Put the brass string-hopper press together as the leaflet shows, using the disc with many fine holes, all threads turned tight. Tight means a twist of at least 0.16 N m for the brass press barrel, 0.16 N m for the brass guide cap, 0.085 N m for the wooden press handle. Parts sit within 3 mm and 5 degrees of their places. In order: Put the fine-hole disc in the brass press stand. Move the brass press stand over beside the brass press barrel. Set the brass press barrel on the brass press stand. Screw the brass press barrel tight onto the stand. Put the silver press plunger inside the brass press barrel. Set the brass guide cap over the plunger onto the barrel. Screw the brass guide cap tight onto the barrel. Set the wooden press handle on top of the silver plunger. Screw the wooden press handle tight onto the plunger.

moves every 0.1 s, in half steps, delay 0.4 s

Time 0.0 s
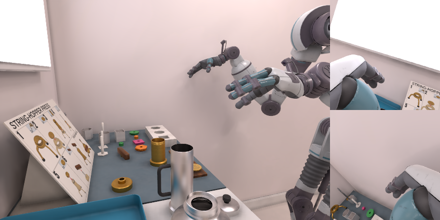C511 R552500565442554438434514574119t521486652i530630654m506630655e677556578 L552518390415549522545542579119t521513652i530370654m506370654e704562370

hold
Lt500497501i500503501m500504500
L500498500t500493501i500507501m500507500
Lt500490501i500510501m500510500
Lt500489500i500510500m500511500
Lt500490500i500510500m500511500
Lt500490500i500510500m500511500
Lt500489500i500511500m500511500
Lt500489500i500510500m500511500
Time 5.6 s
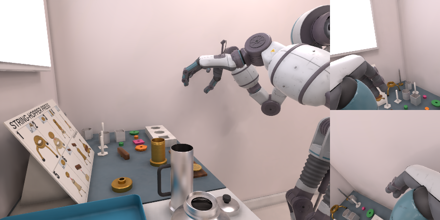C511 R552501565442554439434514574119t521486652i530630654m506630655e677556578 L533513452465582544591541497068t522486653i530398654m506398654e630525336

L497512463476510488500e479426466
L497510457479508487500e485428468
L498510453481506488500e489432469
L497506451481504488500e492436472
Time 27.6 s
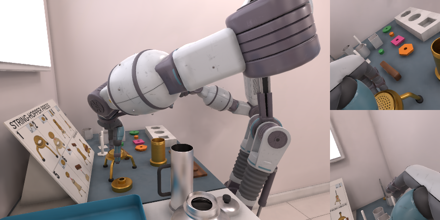C511 R492541528450553431413470540119t521486652i530630654m506630655e647563572 L454575426500600500527500404067t521487653i530400655m505400654e542485335

L500502502500500500500t501485499i500510499m501505499
L500500502t499500500i500501500m500501500
Lt500501500i500499500m500499500
hold
Lt500499500i500499500m500499500
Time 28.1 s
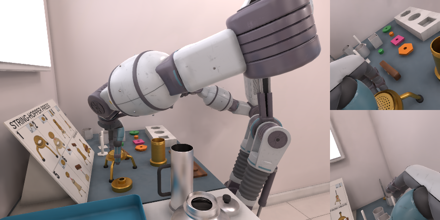C511 R492541528450553431413470540119t521486652i530630654m506630655e647563572 L455575426500600500527500404067t521488653i530400655m505400654e542485335

Lt501500500i500499500m500498500
Lt500504500i500494500m500494500
L500498500t501507500i500490500m500490500
L500486500t501505500i500492500m501493500
L498472500t501497500i500501500m501501500
L490454500t501492500i499505500
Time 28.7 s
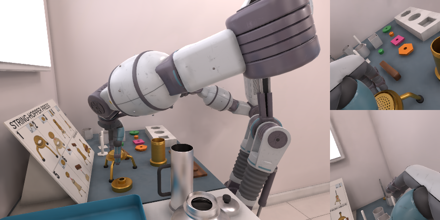C511 R492541528450553431413470540119t521486652i530630654m506630655e647563572 L455575426500600500527500404072t520491653i530398655m505397654e542485335

L484446500t500499500i499500500m500501500e492480498
L477448501t500499500i500501500m500501500
L477460501
L485478501
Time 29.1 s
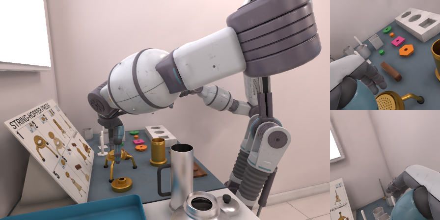C511 R492540528450553431413470540119t521486652i530630654m506630655e647563572 L454571426500600500527500404082t521494653i530391655m506391654e542484334

hold
hold
L521494505500498500500t500499500i500501500m500502500
L549488512500494500500i499500500m500501500
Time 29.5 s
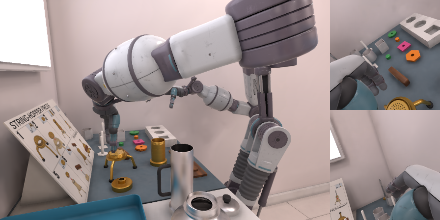C511 R492541528450553431413470540119t521486652i530630654m506630655e647563572 L450562426500600500527500404077t522491653i530393655m506393654e540481334

L588476519500490500500t500492500i500504500m500503500
L618470525500486500500t500499500i500501500m500501500
L634464527500484500500t500498500i500501500m500501500
L631466528500484500500t500501500i500501500
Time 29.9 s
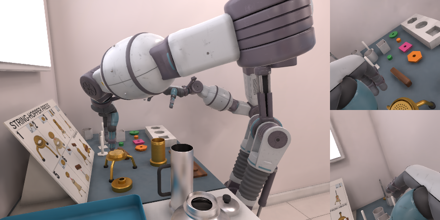C511 R492541528450553431413470540119t521486652i530630654m506630655e647563572 L451561427500600500527500404077t522491653i530394655m506394654e541481334

L605472524502488500500i500501500
L572480518502492499500
L535490509
hold
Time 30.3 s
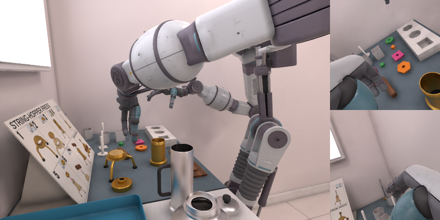C511 R492540528450553431413470540119t521486652i530630654m506630655e647563572 L475555432500600499537499407071t522487653i530396655m506396654e556469325

hold
hold
hold
L508514510
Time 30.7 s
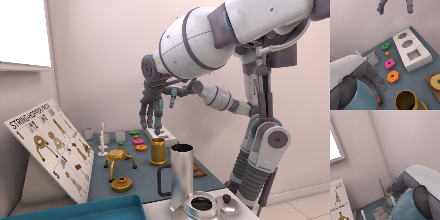C511 R492541528450553431413470540119t521486652i530630654m506630655e647563572 L488551435500600500542500409071t522487653i530396655m506396654e561465323

L513530524
L520552536
L519566540
L516574529
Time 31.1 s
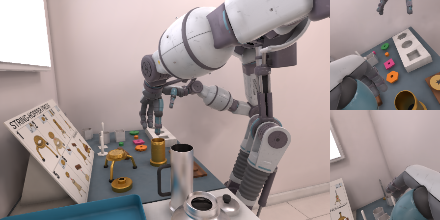C511 R492540528450553431413470540119t521486652i530630654m506630655e647563572 L488551435500600500542500409071t522487653i530396655m506396654e560465323

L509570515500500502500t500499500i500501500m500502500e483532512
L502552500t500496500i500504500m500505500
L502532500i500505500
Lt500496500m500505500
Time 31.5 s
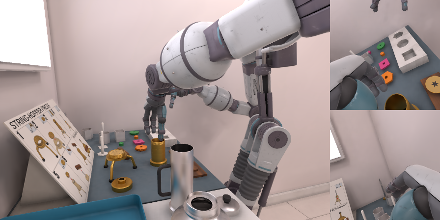C511 R492541528450553431413470540119t521486652i530630654m506630655e647563572 L492562442501600500541500409071t522487653i530396655m506396654e556474326

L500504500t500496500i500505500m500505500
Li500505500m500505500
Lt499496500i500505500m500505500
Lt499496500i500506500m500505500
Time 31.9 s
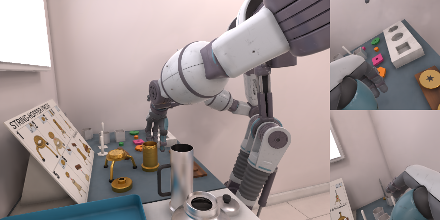C511 R492540528450553431413470540119t521486652i530630654m506630655e647564572 L492571443500600500542500409064t522484653i530400655m506400655e554476327

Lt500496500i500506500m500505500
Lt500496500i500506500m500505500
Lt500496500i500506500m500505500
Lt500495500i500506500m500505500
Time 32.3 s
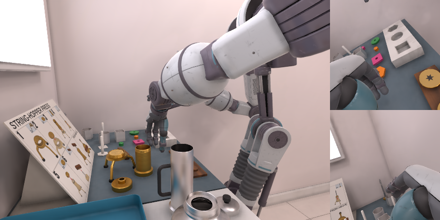C511 R492541528450553431413470540119t521486652i530630654m506630655e647563572 L492571443500600500542500409054t521480653i530406655m506406654e554477327

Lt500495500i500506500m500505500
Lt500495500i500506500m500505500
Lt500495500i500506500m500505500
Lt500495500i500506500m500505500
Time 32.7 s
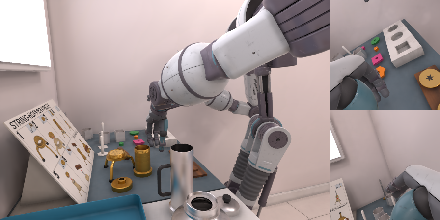C511 R492541528450553431413470540119t521486652i530630654m506630655e647563572 L492571443500600500542500409042t521476654i530414655m506412654e554476327

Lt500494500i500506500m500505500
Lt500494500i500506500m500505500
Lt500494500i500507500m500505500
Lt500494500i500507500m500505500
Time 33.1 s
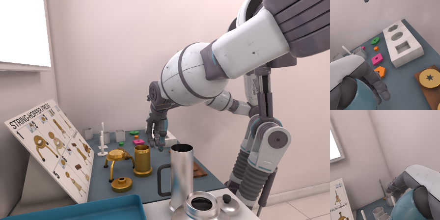C511 R492541528450553431413470540119t521486652i530630654m506630655e647563572 L492571443500600500542500409030t522470654i530421655m506419655e554476327

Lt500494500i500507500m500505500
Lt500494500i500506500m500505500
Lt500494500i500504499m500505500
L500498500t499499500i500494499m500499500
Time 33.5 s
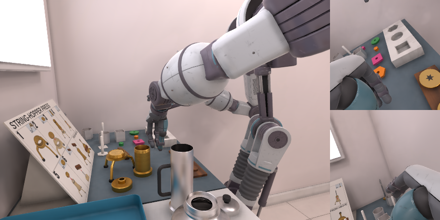C511 R492541528450553431413470540119t521486652i530630654m506630655e647563572 L492571443500600500542500409016t522463654i530429655m506425655e554476327

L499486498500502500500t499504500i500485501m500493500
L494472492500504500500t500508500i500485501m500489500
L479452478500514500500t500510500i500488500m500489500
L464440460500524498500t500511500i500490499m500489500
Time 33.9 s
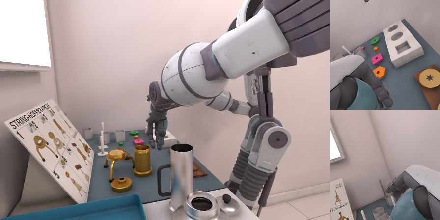C511 R492541528450553431413470540119t521486652i530630654m506630655e647563572 L492571443500600500542500409002t522456654i530436655m506431655e554476327

L446440444500534498500t500512499i500489499m500489500
L437450431500542498500t500512500i500489500m500489500
L428458425500546500500t500512500i500489500m500489500
L428462425500548498500t500512500i500489500m500489500
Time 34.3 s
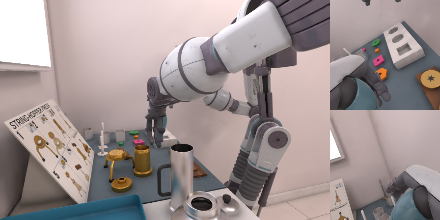C511 R492540528450553431413470540119t521486652i530630654m506630655e647563572 L490565440499600500536500407025t521464654i530419655m506419655e555472325

L441470438500540498500t500511500i500489500m500489500
L459478457500528498500i500493500
L479490476498516500500
hold
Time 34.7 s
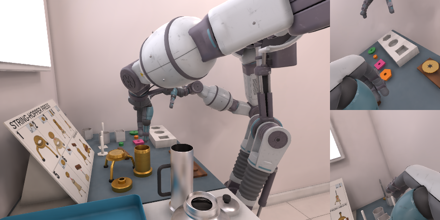C511 R492541528450553431413470540119t521486652i530630654m506630655e647563572 L479556428499600500512500401050t521477654i530407655m506407655e555470325

hold
hold
hold
L511512507
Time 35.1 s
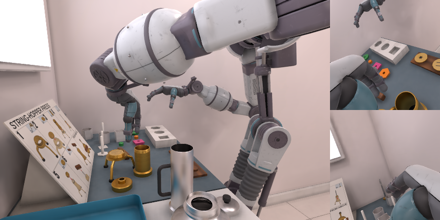C511 R492541528450553431413470540119t521486652i530630654m506630655e647564572 L470551419500600501491501400070t521487654i530397655m506396655e550472327

L525528514
L538552522
L540566522
L529574515
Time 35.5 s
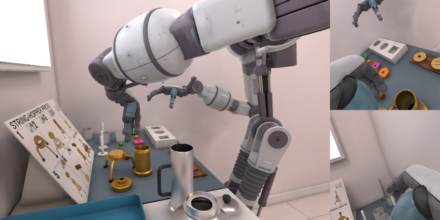C511 R492540528450553431413470540119t521486652i530630654m506630655e647563572 L470552419500600500490500400071t521488654i530397655m506396655e550472327

L515570508t500496500i500502500m500502500e492516506
L502552500t500493500i500505500m500505500
L498530500
Li500505500m500505500
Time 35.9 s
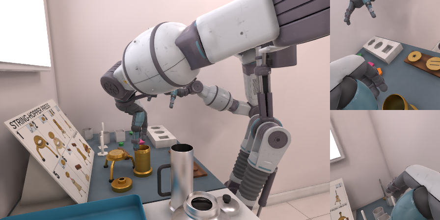C511 R492541528450553431413470540119t521486652i530630654m506630655e647563572 L478564423500600500490500400071t521488654i530397655m506396655e551475327

Lt500497500i500505500m500505500
L502500500t500497500i500505500m500505500
Lt500497500i500501500m500505500
Lt500496500i500499500m500505500
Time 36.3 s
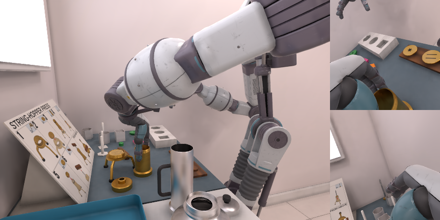C511 R492540528450553431413470540119t521486652i530630654m506630655e647564572 L478571423500600500490500400060t521481654i530402655m506401655e550477328

Lt500501500i500499500m500505500
Lt500500499i500501500m500501500
Lt501489498i500508499m500503499
Lt502478496i500515498m500507498
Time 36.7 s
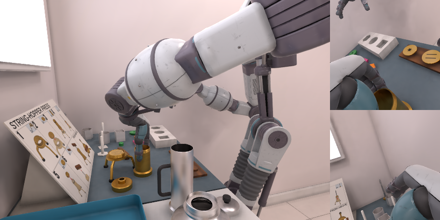C511 R492541528450553431413470540119t521486652i530630654m506630655e647564572 L478571423500600500490500400053t521479654i530403655m506407655e550477328

Lt502471494i500519497m500510497
Lt502473494
L500492500t502472494i499519496m500511497
L500476500
L498450501500498500500
L498424501500492500500m501510497
L494414501500478500500
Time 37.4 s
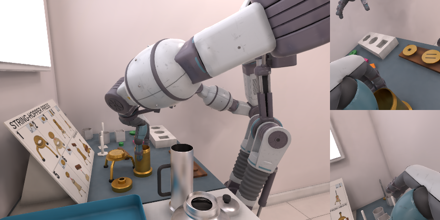C511 R492541528450553431413470540119t521486652i530630654m506630655e647564572 L478571423500600500490500400049t521477653i530406655m506409654e550477328

L488424499500458500500
L482442500500440500500
L478458499500432500500
L475466500502430500500
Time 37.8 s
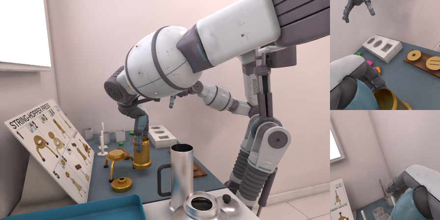C511 R492540528450553431413470540119t521486652i530630654m506630655e647564572 L478561423500600500494500400049t521477653i529406654m506409654e551474327

L475474500501432502500
L477480501500434502500
L480484499500434502500
L479488501500436502500
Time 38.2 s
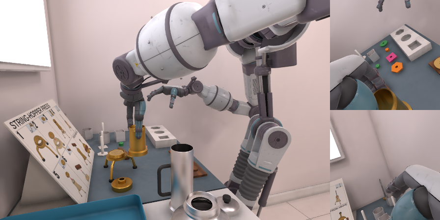C511 R492540528450553431413470540119t521486652i530630654m506630655e647564572 L473550423501600500540499408049t521477653i529406654m506409654e559464323

L479490501500436502500
L477494501500432502500
L475496500500426502500
L473498500500422502500
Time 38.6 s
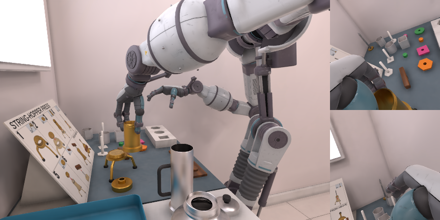C511 R492541528450553431413470540119t521486652i530630654m506630655e647564572 L469547423501600500572499431049t521477653i529406654m506409654e561463322

L471500501500418502500e448548528
L471502501498416501500e435558538
L471500501498416501500e426564548
L473504500496416501500e423572553
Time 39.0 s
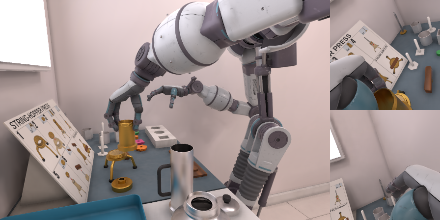C511 R492540528450553431413470540119t521486652i530630654m506630655e647564572 L464546422501600501598499479049t521477653i529406654m506409654e556468324

L473502502496418501500e421570561
L477500503496430499500
L483498502498448500500
L492500500496470499500
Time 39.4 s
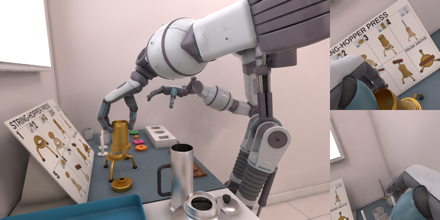C511 R492541528450553431413470540119t521486652i530630654m506630655e647563572 L458547422500600501593499536049t521477653i529406654m506409654e544479332

hold
L500496500498496500500
hold
hold
